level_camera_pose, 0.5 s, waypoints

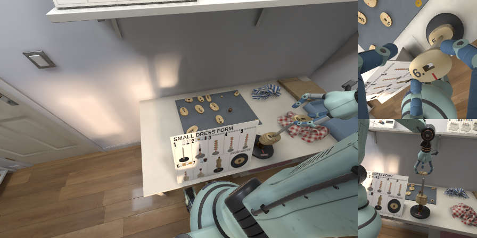R 492 382 285, -16 93 34, 41 37 -83, 67, tips 0 -38 146, 39 20 146, -38 19 147. Base. Camera 725, 0 82 57, 100 0 0
R623595321484593534541537417067t500500500i500500500m500500500 B500500500

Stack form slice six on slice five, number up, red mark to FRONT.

R624600324485593533542537417052i493498499m507499499
